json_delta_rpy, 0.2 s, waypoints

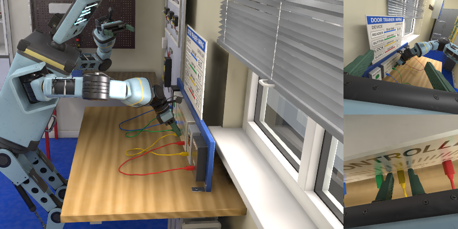R 651 -271 72, 54 0 -84, 2 -100 1, 32. L 403 139 444, 48 -87 -7, -87 -47 -15, 110. Base. Camera 421 -1914 764, 11 93 -35, 99 -11 4

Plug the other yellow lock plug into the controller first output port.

{"right": {"position": {"x": -13.6, "y": 0.0, "z": 19.1}, "rotation": {"roll": 0.0, "pitch": -0.1, "yaw": 0.0}}, "left": {"position": {"x": -0.4, "y": 0.0, "z": 0.2}}}
